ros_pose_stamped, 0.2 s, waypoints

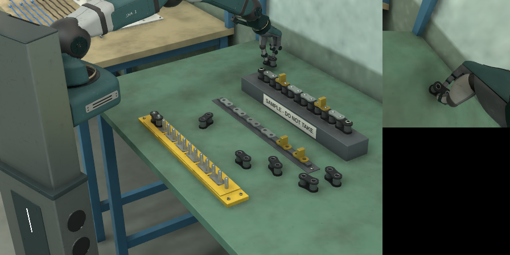R 832 -99 46, 0 1 -100, 99 -17 0, 12, tips 15 27 124, 15 64 125, 6 44 70. Base. Camera -861 -1266 950, 64 59 -50, 66 -75 -5
pose: {position: {x: 0.8320, y: -0.0987, z: 0.0458}, orientation: {x: -0.764, y: -0.646, z: -0.006, w: 0.004}}
gripper: {position: 0.0117}
thumb: {thumb_x: 0.0153, thumb_y: 0.0270, thumb_z: 0.1241}
index: {index_x: 0.0151, index_y: 0.0635, index_z: 0.1252}
middle: {middle_x: 0.0064, middle_y: 0.0439, middle_z: 0.0701}
base: {forward: 0.0000, left: 0.0000, turn_left: 0.000}

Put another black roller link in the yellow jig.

pose: {position: {x: 0.8319, y: -0.0987, z: 0.0520}, orientation: {x: -0.764, y: -0.645, z: -0.006, w: 0.004}}
gripper: {position: 0.0000}
thumb: {thumb_x: 0.0161, thumb_y: 0.0356, thumb_z: 0.1223}
index: {index_x: 0.0161, index_y: 0.0567, index_z: 0.1232}
middle: {middle_x: 0.0064, middle_y: 0.0439, middle_z: 0.0671}
base: {forward: 0.0001, left: 0.0000, turn_left: 0.000}
